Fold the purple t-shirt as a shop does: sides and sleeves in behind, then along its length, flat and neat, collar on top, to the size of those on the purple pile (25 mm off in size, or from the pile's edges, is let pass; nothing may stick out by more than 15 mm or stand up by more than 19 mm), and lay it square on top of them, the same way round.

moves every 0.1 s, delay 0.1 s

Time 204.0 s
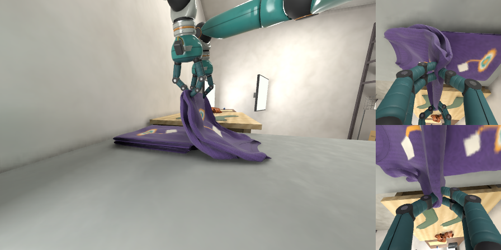C510 R515491400503595531404494528002t500492643i512511646m488511646e564442328 L501491353511596527404502529000t500508642i512491645m488492644e458442273 E472510

R494502502 L494502502500500502500
R493502503500500502500 L494502502500500502500
R491502503501500502500 L491502503500499503500
R490502503501500502500m500489496 L490502502500499503500
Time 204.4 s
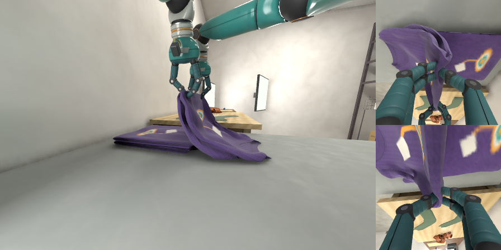C510 R512492401500595531404491528002t500492643i512511646m488511646e562443328 L497492354507596527404499529000t500508642i512491645m488492644e458442273 E472510

R490503503501499502500 L490503503501500503500
R489503503501499503500 L489503504501500503500
R488504503501500503500 L488504504500499503500
R488504504501500503500 L488504503500499503500
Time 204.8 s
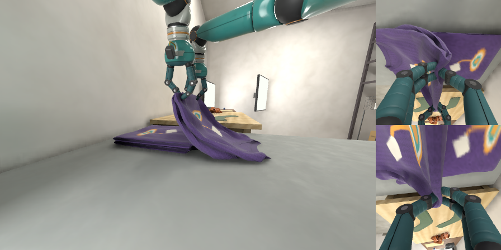C510 R508493402497595532404488527002t500492643i512511646m488511646e560444329 L493493356504596528404495529000t500508642i512491645m488492644e457443273 E472510

R488505504501499503500 L488504503501500504500
R487504504501499503500 L487504504501500504500
R487504504 L488504504500499503500
R488504503501500502500 L488504504500499503500
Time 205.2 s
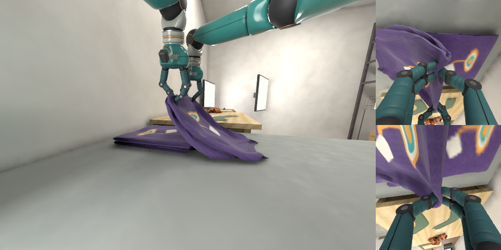C510 R501495404493594533405484526002t500492643i512511646m488511646e556446330 L487495357498596528404490528000t500508642i512491645m488492644e456444274 E472510

R488505503501500503500 L488505504501500503500
R488505504501499503500 L487505504501500503500
R487505504501499503500 L487504504500499503500
R487504504501499503500 L487504504500499503500
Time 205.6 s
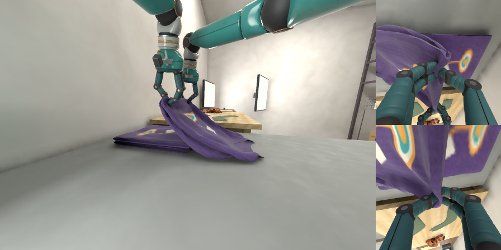C510 R496497406489593535405480525002t500492643i512511646m488511646e553448330 L482497359494596529405486527000t500508642i512491645m488492644e455445274 E472510

R488504504501500503500 L488504504501500503500
R488505503501500503500e491501501 L488505504501500503500
R487505503501499503500 L488505503500499503500
R487504504502499503500 L487505503500499503500
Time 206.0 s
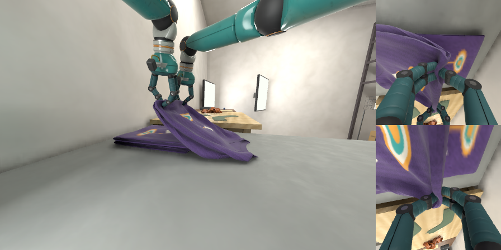C510 R490499407485592536406475524002t500492643i512511646m488511646e549450331 L477499361490595529405482526000t500508642i512491645m488492644e454447275 E472510

R488505504502500503500 L487504504500500503500
R488505503502500503500 L487505504501500503500
R488505503502500503500 L488505504501499503500
R488506504502500502500 L488505504501499503500
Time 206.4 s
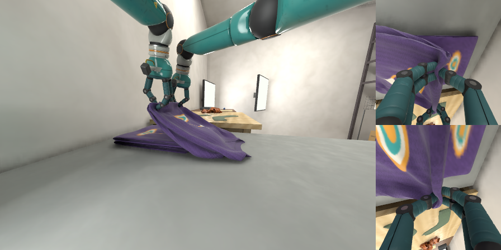C510 R486501408482591538407471524002t500492643i512511646m488511646e547451331 L472501362486595530406478526000t500508642i512491645m488492644e453448275 E472510

R487506504503499502500 L488506504500500503500
R488506503503499502500 L488506503500500502500
R489506503503500503500 L489506503501500502500
R488506503502500503500 L488505504501500503500
